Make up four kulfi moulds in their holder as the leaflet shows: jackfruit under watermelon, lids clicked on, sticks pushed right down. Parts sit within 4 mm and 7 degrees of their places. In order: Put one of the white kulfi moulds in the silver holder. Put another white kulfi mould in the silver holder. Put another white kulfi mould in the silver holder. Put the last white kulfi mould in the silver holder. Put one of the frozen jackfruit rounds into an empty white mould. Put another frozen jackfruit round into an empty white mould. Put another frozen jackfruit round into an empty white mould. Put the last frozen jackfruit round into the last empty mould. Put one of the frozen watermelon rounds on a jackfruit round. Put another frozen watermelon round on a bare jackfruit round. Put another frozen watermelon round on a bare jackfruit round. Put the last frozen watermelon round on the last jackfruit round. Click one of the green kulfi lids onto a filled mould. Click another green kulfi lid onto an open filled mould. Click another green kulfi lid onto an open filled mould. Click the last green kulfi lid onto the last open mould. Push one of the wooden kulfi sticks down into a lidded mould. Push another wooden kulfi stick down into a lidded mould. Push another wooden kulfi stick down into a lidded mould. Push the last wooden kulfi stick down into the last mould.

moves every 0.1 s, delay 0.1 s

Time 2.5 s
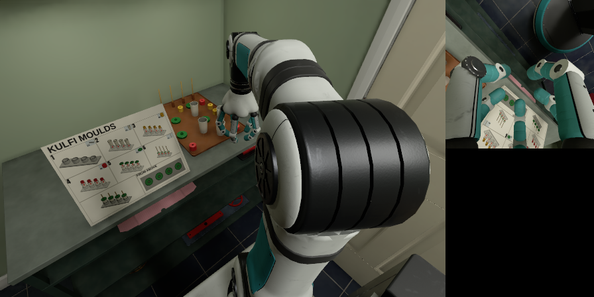C543 R511606379500600500418500443052t500465646i532490646m520527646r480527646l468490646e520532279

B543455507
Rl499500500 B546453508
Ri501500500 B547452508
B547451508
B546452508
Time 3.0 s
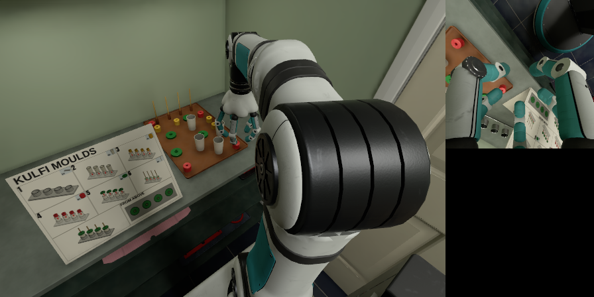C544 R511606379500600500418500443056t500464647i534489647m521529647r479529647l466489646e520532278

B544454508
B541458507
B538462506
B533466505
B527471505
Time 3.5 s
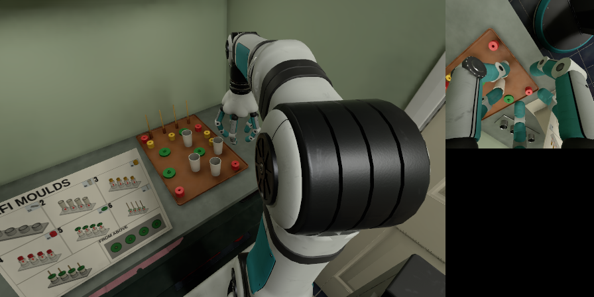C544 R511606378500600500418500443056t500464647i534489647m521529647r479529647l466489646e520532277

B521478504
B514485502
B507492501
hold
hold
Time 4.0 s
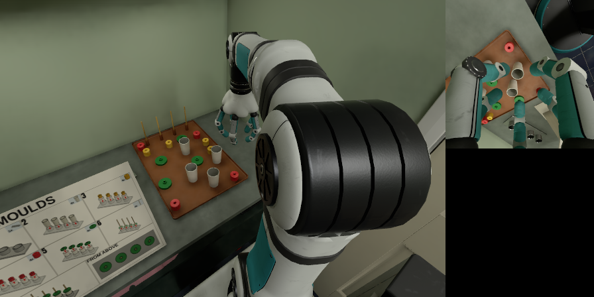C544 R511606378500600500418500443056t500464647i534489647m521529647r479529647l466489646e520532277

hold
hold
hold
hold
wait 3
Re500496501
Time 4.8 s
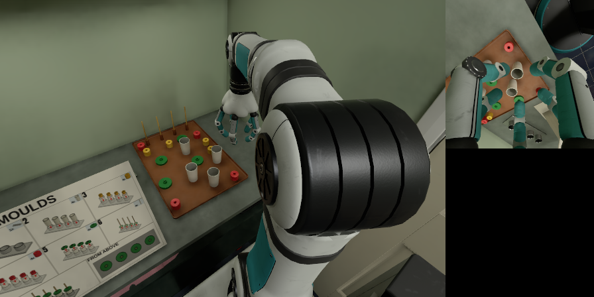C544 R511606379500600500418500443056t500464647i534489647m521529647r479529647l466489646e520532278

R501500500e500493501
Re500491501
Re500490501
Re500488502
Re500486502
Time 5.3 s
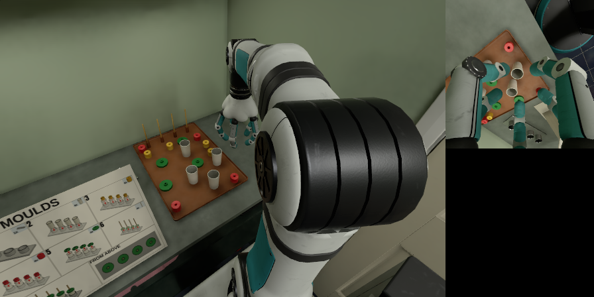C544 R511611379500600500418500443056t500464647i534489647m521529647r479529647l466489646e520532279

Re500484503
R500501500e500483503
Re500482504
Re500481504
Re500480505
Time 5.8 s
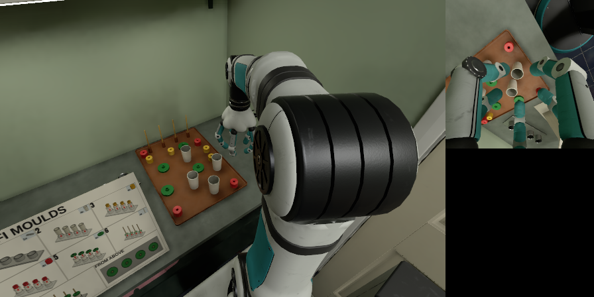C544 R511620379500600500418500443056t500464647i534489647m521529647r479529647l466489646e520533280

Re500480505
Re500480506
Re499480506
Re499480506
Re499480507
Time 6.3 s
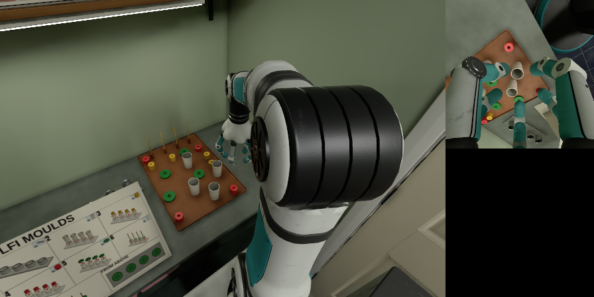C544 R511632379500600500418500443056t500464647i534489647m521529647r479529647l466489646e519532284

Re499480508
Re499480508
Re499480508
Re499480509
R501499499e499480510
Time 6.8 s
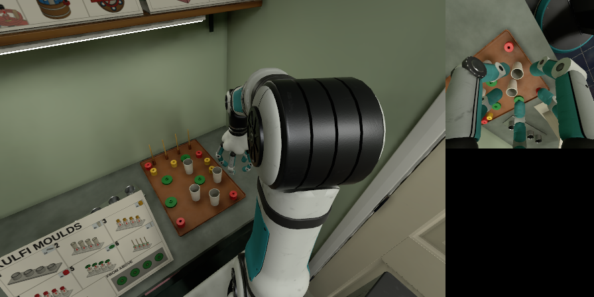C544 R511643379500600500418500443056t500464647i534489647m521529647r479529647l466489646e519532290

Re499480510
Re499481511
Re499482511
Re499484510
Re499488508
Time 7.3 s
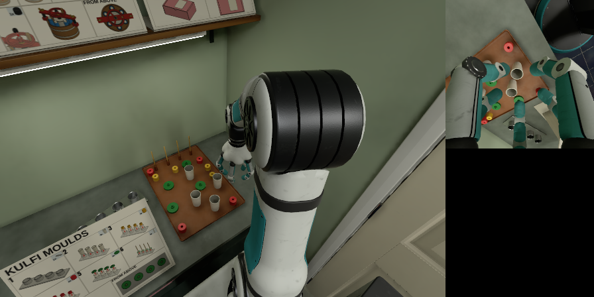C544 R511654379500600500418500443056t500464647i534489647m521529647r479529647l466489646e518533295

Re499491506
R500498500e500492505
Re500493504
hold
R501499499
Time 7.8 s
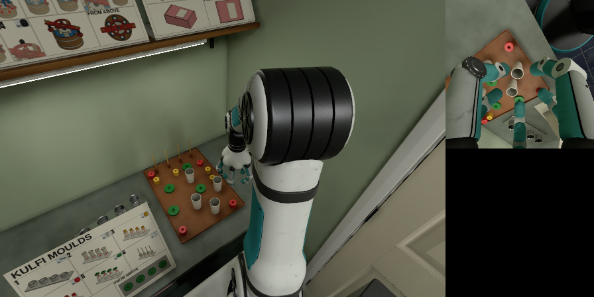C544 R511658379500600500418500443056t500464647i534489647m521529647r479529647l466489646e518534298

hold
hold
hold
R496503500500499500500
R490507501500498500500
R481514503500497500500
